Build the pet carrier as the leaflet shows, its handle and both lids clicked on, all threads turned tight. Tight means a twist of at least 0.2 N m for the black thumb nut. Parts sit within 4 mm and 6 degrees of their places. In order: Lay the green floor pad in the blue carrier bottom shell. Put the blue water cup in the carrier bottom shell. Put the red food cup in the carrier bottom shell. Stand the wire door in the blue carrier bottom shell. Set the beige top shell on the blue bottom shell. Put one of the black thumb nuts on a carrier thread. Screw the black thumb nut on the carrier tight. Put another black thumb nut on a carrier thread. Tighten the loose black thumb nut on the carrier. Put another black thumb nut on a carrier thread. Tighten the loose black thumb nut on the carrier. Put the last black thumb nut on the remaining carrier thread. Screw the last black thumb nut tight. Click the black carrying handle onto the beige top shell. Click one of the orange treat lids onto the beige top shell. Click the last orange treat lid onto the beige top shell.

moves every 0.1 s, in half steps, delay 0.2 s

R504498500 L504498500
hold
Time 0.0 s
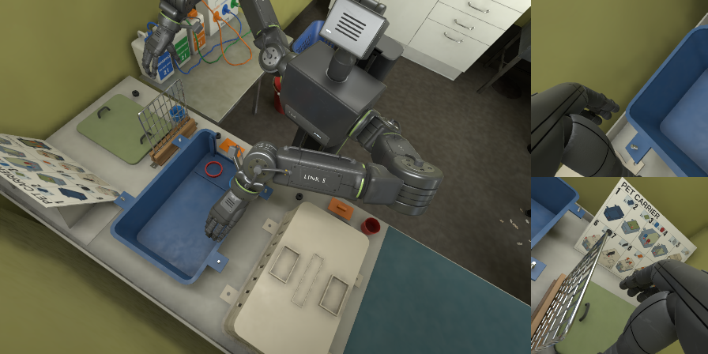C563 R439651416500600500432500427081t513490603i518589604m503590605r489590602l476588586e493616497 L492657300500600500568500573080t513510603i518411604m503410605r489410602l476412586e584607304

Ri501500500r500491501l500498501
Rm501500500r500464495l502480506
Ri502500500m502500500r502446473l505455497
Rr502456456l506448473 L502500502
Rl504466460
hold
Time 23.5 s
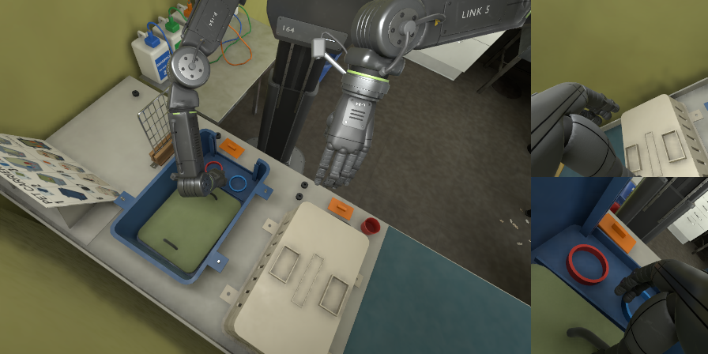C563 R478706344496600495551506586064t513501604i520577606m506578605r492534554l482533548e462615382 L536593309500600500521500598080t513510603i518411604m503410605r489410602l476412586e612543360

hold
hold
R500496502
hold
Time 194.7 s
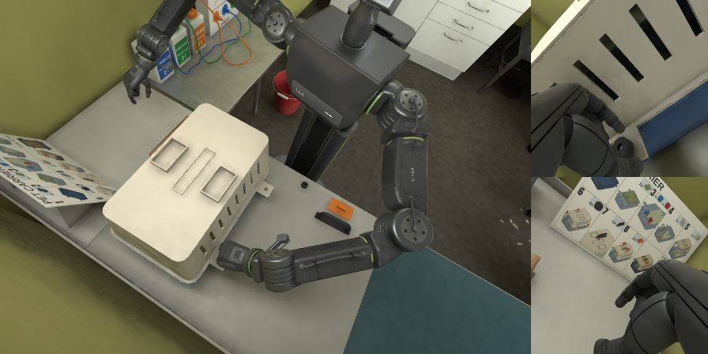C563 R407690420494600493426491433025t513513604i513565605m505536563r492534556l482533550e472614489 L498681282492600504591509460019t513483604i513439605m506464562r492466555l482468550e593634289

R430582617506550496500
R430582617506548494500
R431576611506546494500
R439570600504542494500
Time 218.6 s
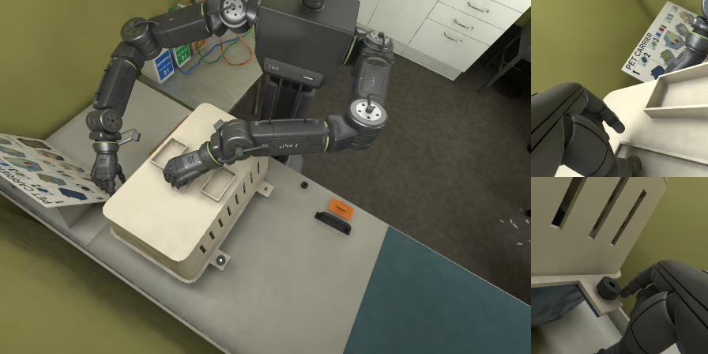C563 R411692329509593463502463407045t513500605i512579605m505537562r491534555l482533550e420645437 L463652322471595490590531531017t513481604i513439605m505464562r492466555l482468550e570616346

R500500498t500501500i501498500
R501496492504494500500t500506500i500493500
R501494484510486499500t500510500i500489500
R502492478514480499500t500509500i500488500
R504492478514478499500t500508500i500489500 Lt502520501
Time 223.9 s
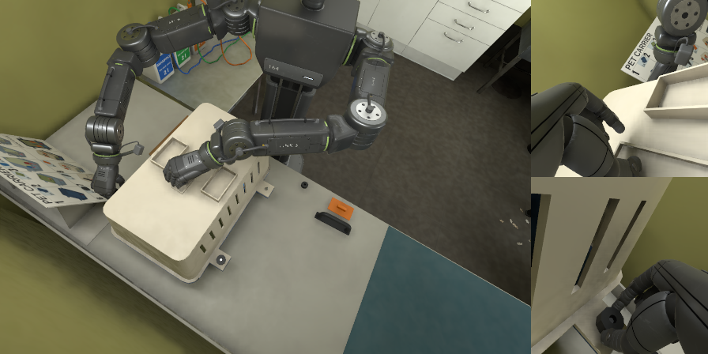C563 R416688322512599489478492403011t511523604i515556605m506538553r492536547l482535543e421640423 L463652322471595490590531531017t513481604i513439605m505464562r492466555l482468550e570616346

R500502498500434500500t500498500i499501500
R500500498500424500500t500498500i500501500
R500500496500420498500t500495500i500504500m500500501r500499501l500499501
R502500496498424498500i499504500m500499505r500500503l500500502
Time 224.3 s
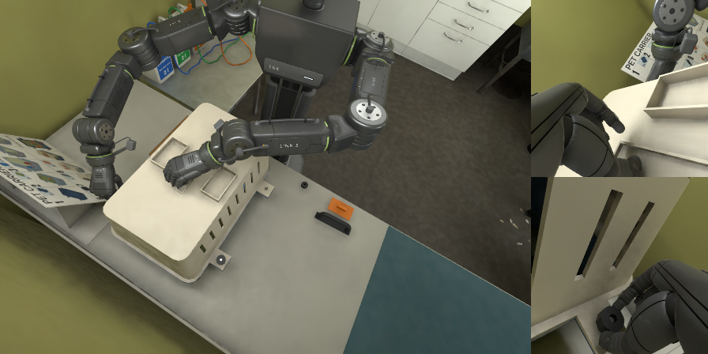C563 R416689322514599494509493401015t511521604i514559606m506538553r492536547l482535543e424642419 L463652322471595490590531531017t513481604i513439605m505464562r492466555l482468550e570616346

R504500498498444498500t501497500i499505499m500498506r500499503l500498504 Lt499515502
Ri499501500m500499506r500498504l500499502
Rt501500500i500499500m499500505r500498505l501498503 Lt499515502
Rl501499503
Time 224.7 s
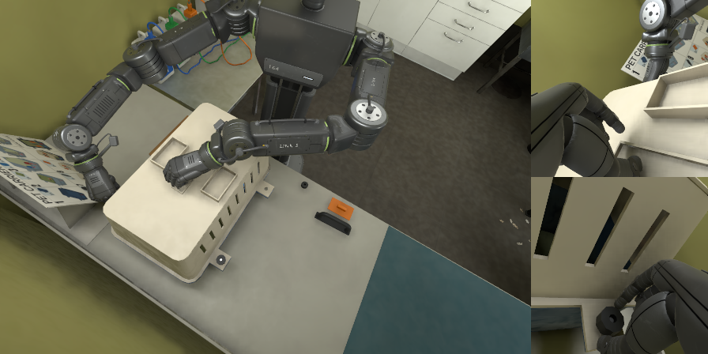C563 R416689322517599498542491410020t512517604i513563605m506536558r492535550l482534546e429642408 L463652322471595491590531531017t513481604i513439605m505464562r492466555l482468550e570616346

Rr500500503
Rm500500501
Rl500500501
Rt500502500i499497500r500500501
Rt500508500i500492500
Rt500511500i500488500 Lt499516501
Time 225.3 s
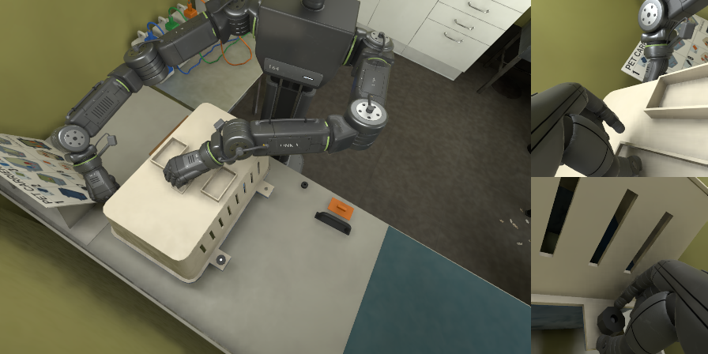C563 R416688322517599499543491410019t512517604i513561605m505536562r492534555l482532549e430642407 L463652322471595491590531531016t513481604i513439605m505464562r492466555l482468550e570616346

Rt500504499i500495499
Rt501512496i502486495m500500499r500500498l500501499
Rt503524490i505475488m500500497l500500498
Rt504530487i506469485r500500497l501500498
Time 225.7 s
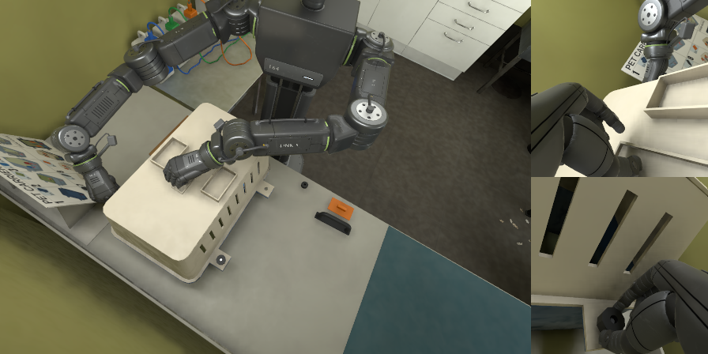C563 R416688322517599499543491410011t512523604i512556605m505536562r492534555l482533549e430642407 L463652322471595491590531531016t513481604i513439605m505464562r492466555l482468550e570616346

Ri506471486m500500497l501500498 Lt499517500
Rt504530486i506469485m500500497r500500498l501501498
Rr500500498l500500498
Rt504530487m500500497r500500498l500500498
hold
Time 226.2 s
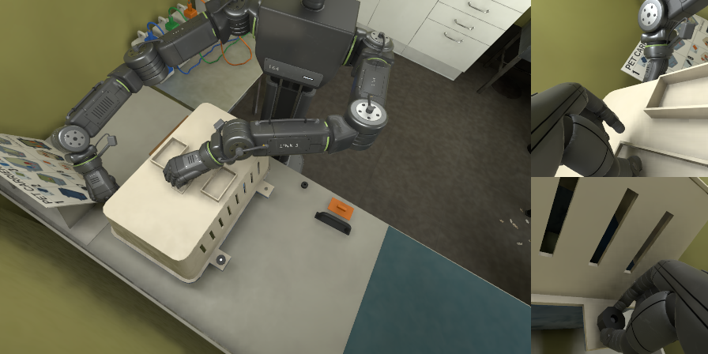C563 R416689322517599499543492410009t513525604i513556605m505536556r492534551l482533545e430642407 L463652322471595491590531531017t513481603i513439605m505464562r492466555l482468550e570616346

Rm500500498r500500498l500500498
R502500500500506500500
R502500500500518500500m500501498r500500498l500501499
R502500500500532502500e475500546 Lt499516502
R502500502500544500500
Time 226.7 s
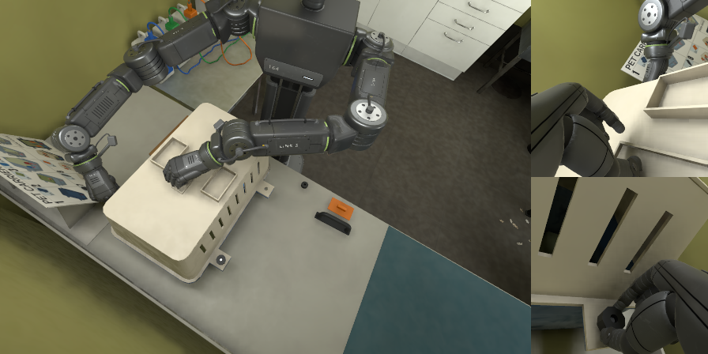C563 R416689322517599498538492408009t513524604i513555605m505537554r492534549l482534544e429642409 L463652322471595491590531531017t513481603i513439605m505464562r492466555l482468550e570616346

R502500502498550500500r499501499l500501499 Lt499515502
R502500502498552500500
R502500500498554500500 Lt499516501
R502500500500554498500
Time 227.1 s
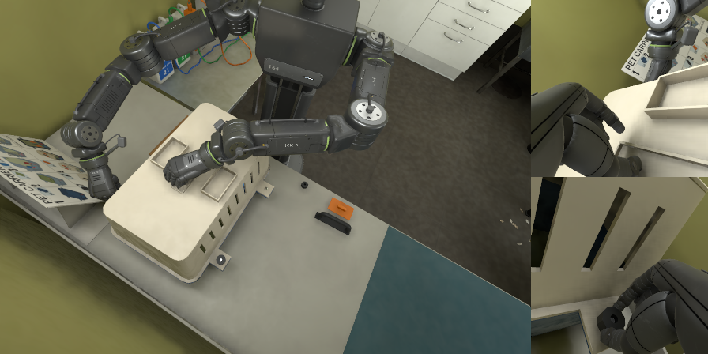C563 R416689322515599494514492401010t512524604i513555605m505537553r492534548l482535543e424642418 L463652322471595491590531531017t513481604i513439605m505464562r492466555l482468550e570616346

R502500500500552498500r500501499
R502500500500548498500
R502498500498536500500
R502498500498522500500
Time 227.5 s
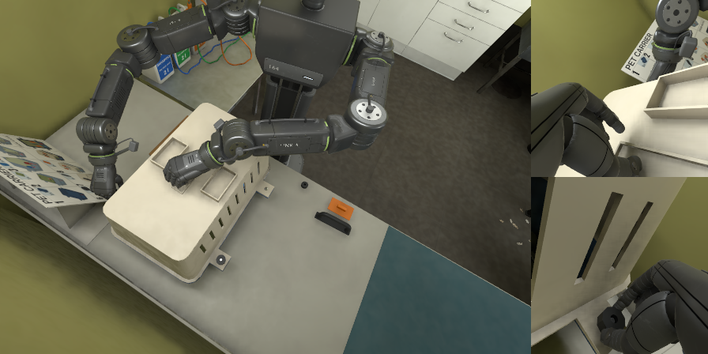C563 R416689322513599490485492402010t512524604i513555605m505537553r491535547l482535543e422640423 L463652322471595491590531531017t513481604i513439605m505464562r492466555l482468550e570616346

hold
hold
hold
hold
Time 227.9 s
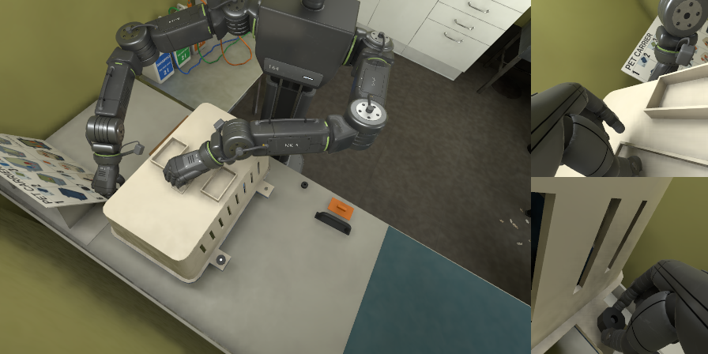C563 R416688322511599488475491403009t511524604i513556605m505537553r491535547l482535543e421640424 L463652322471595491590531531017t513481604i513439605m505464562r492466555l482468550e570616346

R500500498500498500500t505523491i504476490r500501500
R500500498502490500500t502508498i501491498
R500500498502472500500t500499500i501500500r500499500
R500500498502452500500t499499500i501501500r500499500
R500500498500434500500t499499500i501502500 Lt499517500
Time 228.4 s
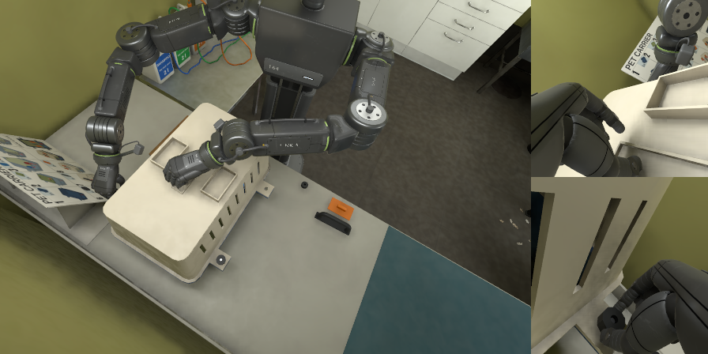C563 R416688322512599489481492402011t513523604i512557605m505537553r492536547l482535543e421640423 L463652322471595491590531531017t513481604i513439605m505464562r492466555l482468550e570616346

R500500496498426500500t499498500i501502500
R500500496498420500500t499496500i501503500
R502500496498422500500i500503500
R504500498498444498500t499497500i499501500m500500501r500500501l500500501
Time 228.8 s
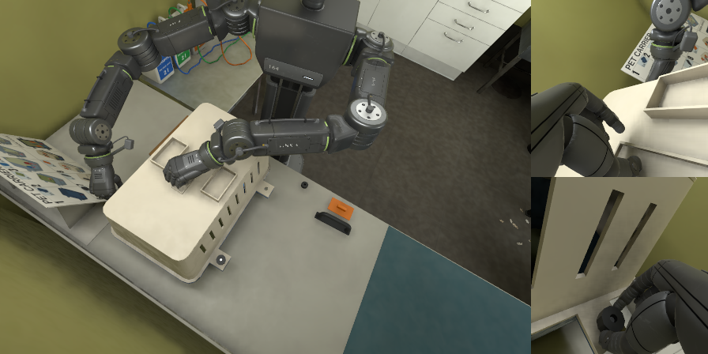C563 R416689322515599495519492402015t512520604i514560605m505537553r492535547l482535543e425642416 L463652322471595490590531531017t513481603i513439605m505464562r492466555l482468550e570616346

Rt500498500m500499505r500499503l500500502 Lt499516501
R502500500500488500500t501499500m500500505l500499503
Rm500500505r500499505l500498505 Lt499516502
Rm500500505r500500504l500499503 Lt499515502
